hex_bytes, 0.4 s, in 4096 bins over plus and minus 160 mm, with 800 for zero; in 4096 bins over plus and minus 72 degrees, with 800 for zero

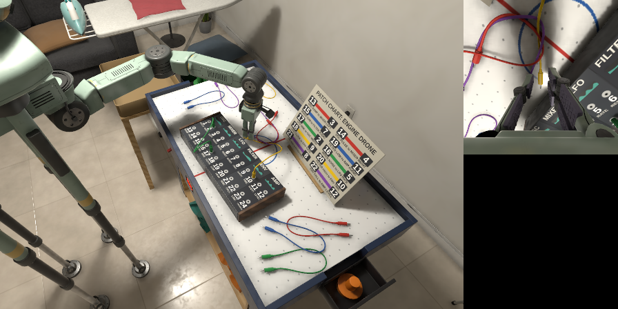R 78 849 798, 0 100 0, -44 0 -90, 27. Base. Camera 1660, 0 78 63, 100 0 0

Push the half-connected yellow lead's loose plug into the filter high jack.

7F08078D6800800800C76800800800
